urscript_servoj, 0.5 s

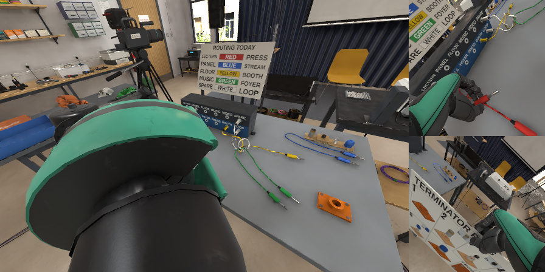R joints 137 45 -123 54 -42 80 141, 582 -330 372, -6 0 -100, 71 70 -4, 0, tips 15 40 125, 21 53 126, 4 51 123, -13 47 122, -27 49 108. L joints 102 130 -103 68 126 -68 -71, 107 732 60, -1 -5 -100, -100 3 0, 9, tips 15 -34 124, 24 -59 125, 7 -59 125, -10 -43 56, -22 -42 51. Torso joints 274. Base. Head 69 37. Camera 72 81 480, 23 74 -63, 93 -36 -9
servoj([2.3916, 0.7785, -2.1480, 0.9381, -0.7393, 1.3981, 2.4689]) # right
rq_move(255) # right
set_thumb([0.015, 0.040, 0.125]) # right
set_index([0.021, 0.053, 0.126]) # right
set_middle([0.004, 0.051, 0.123]) # right
set_ring([-0.013, 0.047, 0.122]) # right
set_little([-0.027, 0.049, 0.108]) # right
servoj([1.7769, 2.2702, -1.8061, 1.1955, 2.1915, -1.1955, -1.2478]) # left
rq_move(230) # left
set_thumb([0.015, -0.034, 0.124]) # left
set_index([0.024, -0.059, 0.125]) # left
set_middle([0.007, -0.059, 0.125]) # left
set_ring([-0.010, -0.043, 0.056]) # left
set_little([-0.022, -0.042, 0.051]) # left
set_torso([0.274])
set_base([0.000, 0.000, 0.0000])
set_head([1.2037, 0.6516])

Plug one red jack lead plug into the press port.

servoj([2.3915, 0.7780, -2.1478, 0.9371, -0.7389, 1.3984, 2.4687]) # right
set_thumb([0.015, 0.072, 0.108]) # right
set_index([0.019, 0.030, 0.115]) # right
set_middle([0.005, 0.044, 0.119]) # right
set_ring([-0.011, 0.041, 0.119]) # right
servoj([1.3671, 2.2884, -1.7476, 1.5431, 1.9500, -0.5478, -0.1892]) # left
rq_move(255) # left
set_thumb([0.017, -0.053, 0.117]) # left
set_index([0.022, -0.049, 0.121]) # left
set_middle([0.006, -0.051, 0.121]) # left
set_ring([-0.010, -0.043, 0.055]) # left
set_little([-0.021, -0.041, 0.051]) # left
set_base([0.000, 0.000, -0.0001])
set_head([1.2026, 0.6512])
